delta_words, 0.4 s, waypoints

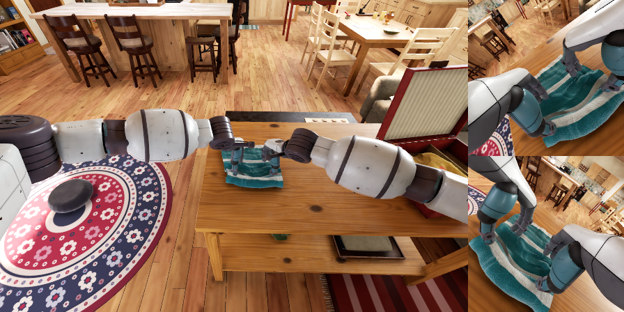R 146 610 557, -6 100 4, -18 -5 98, 59, tips 21 18 153, 30 98 155, 6 98 155. L 13 616 564, 6 99 -13, -19 -12 -97, 60, tips 21 -18 154, 29 -98 155, 6 -98 155. Base. Head 0 45. Camera 1449, 0 71 71, 100 0 0

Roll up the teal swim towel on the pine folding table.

R left 2 up 3 near 7 tipnear 1 ccw 1 tipleft 1 close 12t500507500i500494500m500495500 L right 3 up 4 near 7 tipaway 2 tipright 1 close 11t500494500i500505500m500505500 B500500500
